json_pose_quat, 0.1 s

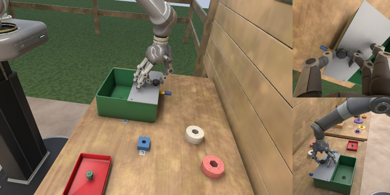R 676 105 148, 0 0 -100, -90 -44 0, 30, tips 0 -27 176, 30 95 176, 0 26 178, -30 95 176. Base. Camera 693 -637 565, -6 82 -58, 99 12 6
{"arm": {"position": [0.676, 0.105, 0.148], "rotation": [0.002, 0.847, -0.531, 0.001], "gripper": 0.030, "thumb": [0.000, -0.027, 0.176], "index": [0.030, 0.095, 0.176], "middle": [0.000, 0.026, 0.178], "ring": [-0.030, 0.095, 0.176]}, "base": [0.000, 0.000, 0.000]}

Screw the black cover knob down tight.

{"arm": {"position": [0.676, 0.106, 0.148], "rotation": [0.002, 0.843, -0.539, 0.001], "gripper": 0.034, "thumb": [0.000, -0.030, 0.176], "middle": [0.000, 0.028, 0.178]}}
